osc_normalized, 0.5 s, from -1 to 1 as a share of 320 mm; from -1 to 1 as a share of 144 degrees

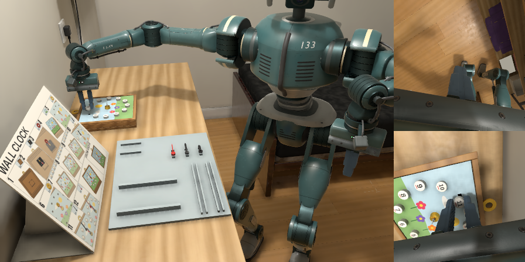R 341 -682 74, 0 0 -100, 60 -80 0, 18. L 421 260 148, -1 0 -100, -8 -100 0, 0. Base. Camera 1197 288 690, -74 -43 -52, -48 87 -3

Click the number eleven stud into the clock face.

[-0.001, -0.003, -0.012, 0.000, 0.000, -0.002, 1.00, 0.000, 0.000, 0.000, 0.000, 0.000, 0.000, 1.00, 0.000, 0.000, 0.000]
